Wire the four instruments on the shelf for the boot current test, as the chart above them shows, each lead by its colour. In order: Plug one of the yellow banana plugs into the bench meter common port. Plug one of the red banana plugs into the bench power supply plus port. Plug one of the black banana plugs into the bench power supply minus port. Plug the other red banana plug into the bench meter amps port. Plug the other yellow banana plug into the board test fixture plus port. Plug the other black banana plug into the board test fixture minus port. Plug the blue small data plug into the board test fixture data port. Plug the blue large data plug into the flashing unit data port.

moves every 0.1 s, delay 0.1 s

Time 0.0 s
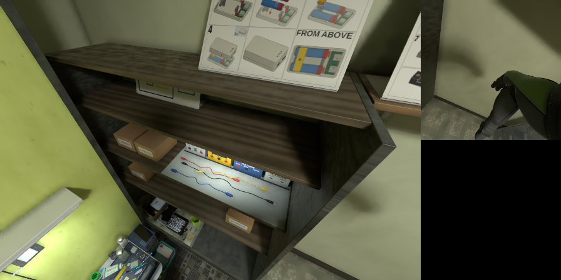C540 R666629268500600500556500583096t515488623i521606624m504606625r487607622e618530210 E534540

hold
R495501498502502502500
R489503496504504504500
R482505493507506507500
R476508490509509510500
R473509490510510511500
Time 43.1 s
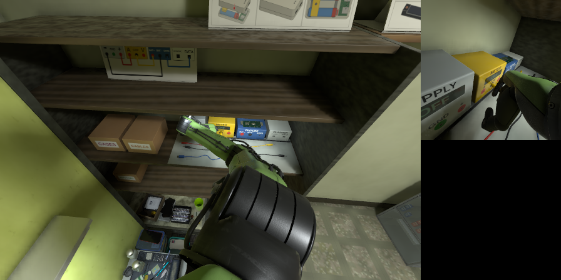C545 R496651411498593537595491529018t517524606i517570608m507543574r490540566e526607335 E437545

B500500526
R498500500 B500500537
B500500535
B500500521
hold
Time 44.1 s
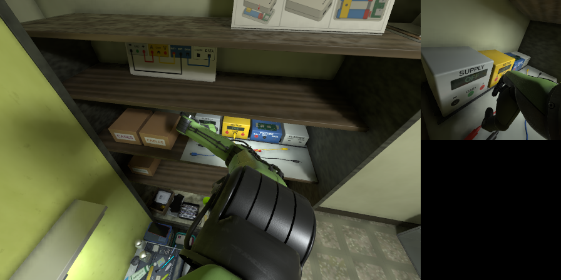C545 R496651412498593537595491529018t517524606i517570608m507543574r490540566e526607335 E437545

R495499499501496501500
R488499498501491501500
R482499497501487501500
R478499496502484502500
R477500495503483502500
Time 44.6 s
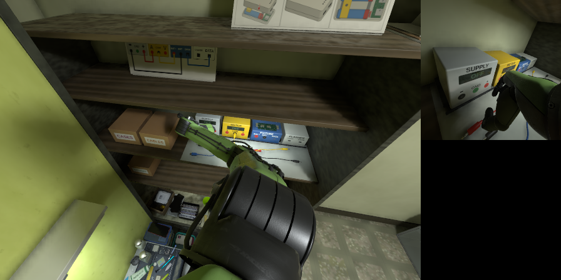C545 R490651411491592537590492542018t517524606i517570608m507543574r490540566e528609333 E437545

R479501494502484502500
R483505494501486502500
R487509494500489501500
R492508495499493501500
R495506496
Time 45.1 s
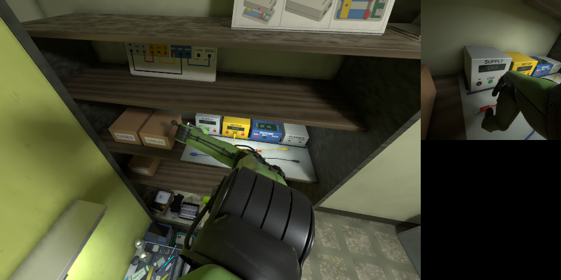C545 R481652408480591536578493563018t517524606i517570608m507543574r490540566e531610331 E437545

R498503498500499500500
hold
hold
R500499500500500500500
hold
R499499500
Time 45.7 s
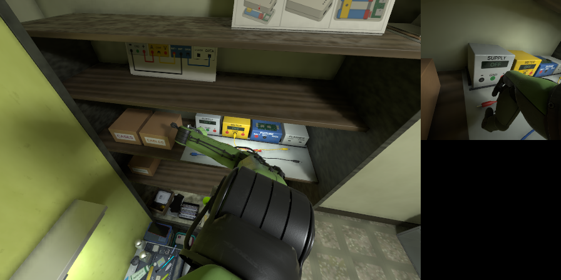C545 R480654407478591535576493565018t517524606i517570608m507543574r490540566e532611330 E437545

hold
hold
hold
R502505505
R504510509500500501500
R506515511
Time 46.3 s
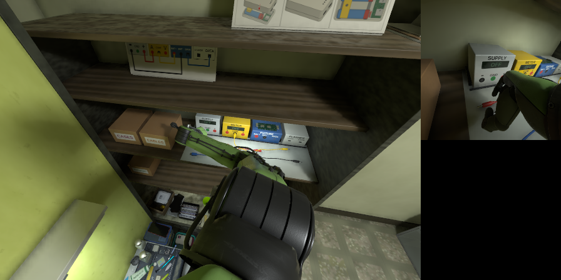C545 R480655408478591535576493565018t517524606i517570608m507543574r490540566e531611331 E437545

R506518511499500501500
R504517507499500501500
R502514502499500501500
R500510499499500501500
R500506499
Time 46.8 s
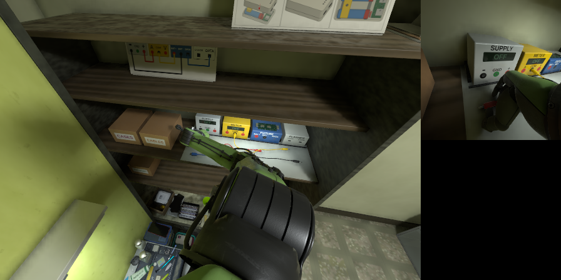C545 R482663412476591533576496565018t517524606i517570608m507543574r490540566e529612330 E437545

hold
hold
R500502500500500500500t500503501i501495500
Rt500504501
Ri501495500
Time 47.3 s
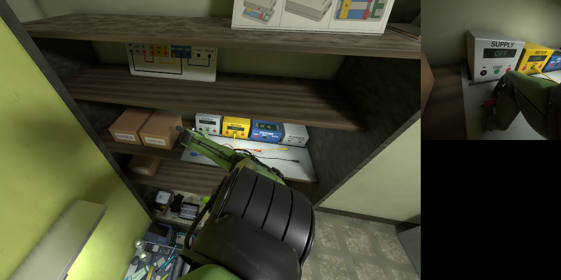C545 R482665412475591532576497565015t518525605i517567608m507543574r490540566e529613330 E437545

Rt500503501i501495500
Ri501495500
Rt499502501i500495500
R503501501t499503501i500495500
Rt499504501i500495500
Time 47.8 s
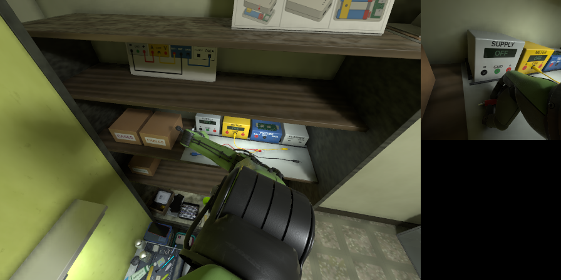C545 R481665412475591532576497565007t518529606i518560608m507543574r490540566e529613330 E437545

Rt500504500i501495500
Rt500504500i501495500
Rt499501499i500498498
Rt499503498i500496497m500500498r500500498
Rt500506497i501494496m500500497r500500497
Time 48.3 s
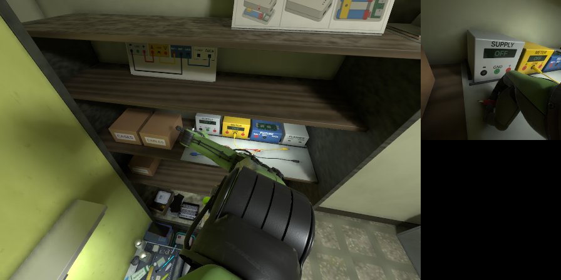C545 R482665412475591533576497565003t518532606i519556608m507543574r490540566e529613330 E437545

Rm500500497
Rt499506498i501493497m500500497r500500497
Rm500500497r500500497
Rt499506497m500500497
Rm500500497r500500497
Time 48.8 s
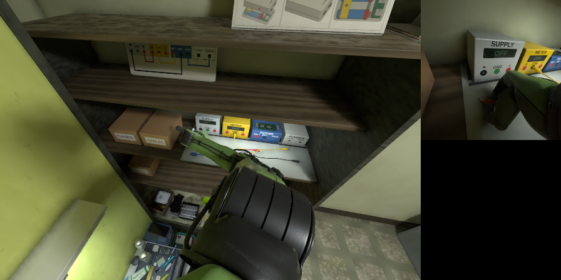C545 R482665412475591533576497565001t519534606i519555608m507543568r490540561e529613330 E437545

hold
Rt499507497i502492496m500500497r500501497
R501499500t499507496m500500497
R501497500r500501498
R501494500501500499500t499506496i500493496m500501498r500501499
R501489500t499503498i499495498r500501499
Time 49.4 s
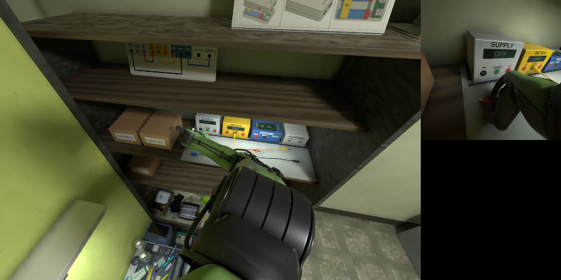C545 R482664412476591533576497565000t518534606i520555608m507543564r490541557e529612329 E437545

R501481502502503500500i500496498r499502499
R502474505503506501500r500501500
R504472508503511502500m500500501
R507474509503515503500
R510481507502517504500
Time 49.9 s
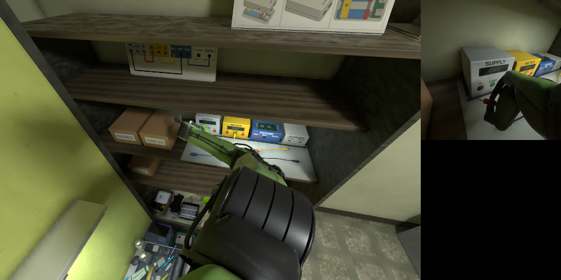C545 R484651415480589541585495552001t518534607i519556608m507544564r490543556e529608333 E437545

R511487504501518504500
R512492501499519503500
R513496498499519502500
R513499497499518502500
R514502496499518502500
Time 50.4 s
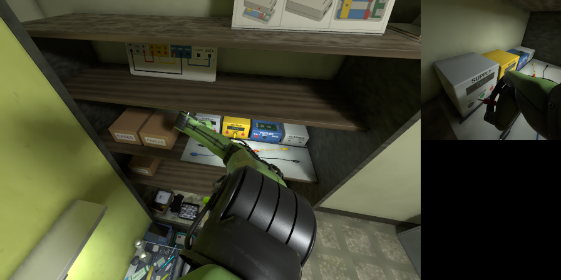C545 R490647416488588546597500523001t518534607i519556608m507544564r490543557e524607336 E437545

R514504494498519501500
R514506491497519500500
R514508490498518500500
R514510489498518499500
R513511488497515498500
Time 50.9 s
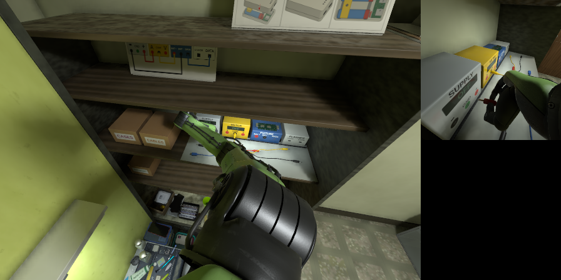C545 R499651412505590544599502485001t518534607i519556608m507544564r490543557e517606337 E437545

R509511489497512498500
R506509492498508499500
R504506494499505499500
R503503497
R501502499
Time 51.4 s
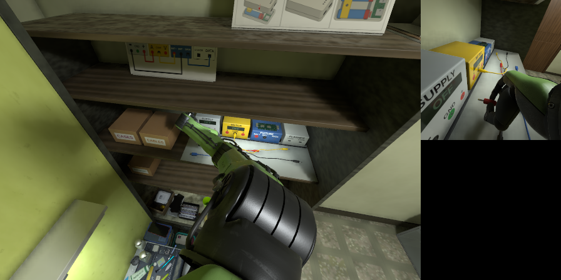C545 R503655407512591540596499471001t518534607i519556608m507544564r490543557e515607336 E437545

hold
R500500499
hold
hold
R501500504500501501500
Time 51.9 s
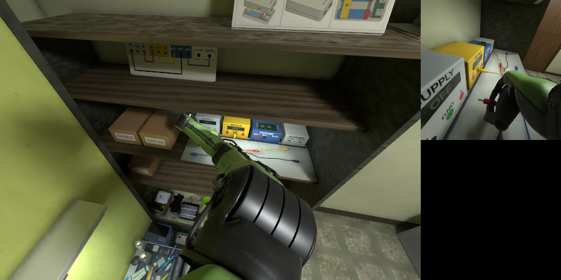C545 R503656407513591540596499472001t518534607i519556608m507544564r490543557e515607336 E437545

R502501509500502502500
R502502512500503503500
R502502513500503503500
R503501513500502503500
R503501513501501503500
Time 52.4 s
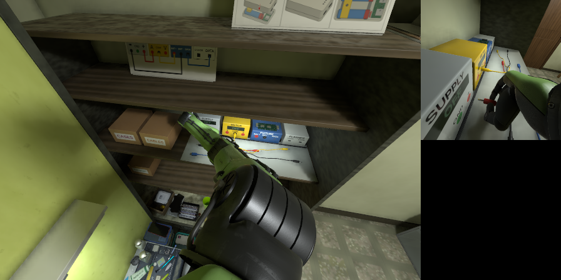C545 R504657413510592539594504467001t518534607i519556608m507544564r490543557e510603339 E437545

R503500510501501503500
R502500508
R501500507501500502500
R500500505
R500499503500500501500
